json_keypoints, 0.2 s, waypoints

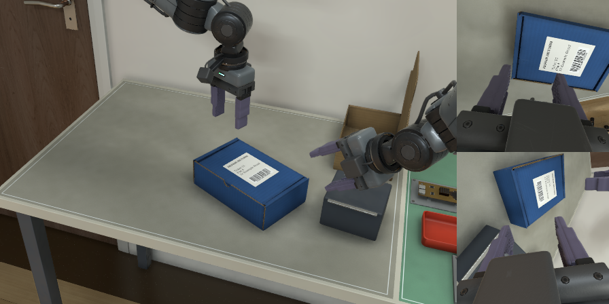R 205 -155 971, -19 74 -64, -16 62 77, 60. L 137 96 972, 1 0 -100, 25 -97 0, 60. Base. Camera -357 -735 1540, 42 71 -57, 87 -49 3
{"right": {"points": [228.7, -243.6, 1048.0, 211.9, -179.4, 940.3, 198.7, -129.8, 1001.7]}, "left": {"points": [136.0, 96.1, 1092.4, 147.6, 57.6, 972.5, 127.2, 134.9, 972.3]}, "base": [0.0, 0.0, 0.000]}

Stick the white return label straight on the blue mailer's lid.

{"done": true}
